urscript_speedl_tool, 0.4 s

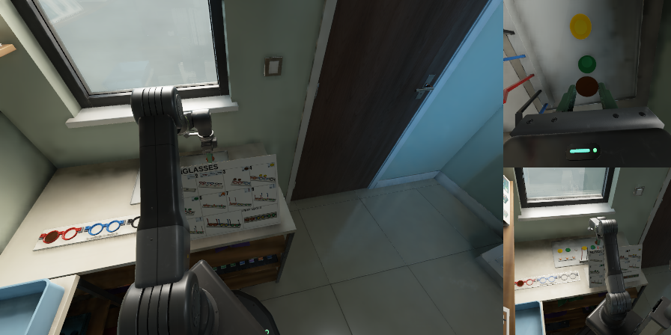R -208 687 750, 0 100 0, -11 0 99, 43. Base. Head -46 45. Camera 777, 0 71 70, 100 0 0

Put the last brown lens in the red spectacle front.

speedl(in_tool([0.263, -0.072, 0.005, 0.00, 0.00, -0.02]), a=5)
rq_move(163)
set_base([0.000, 0.000, 0.000])
set_head([0.00, 0.00])
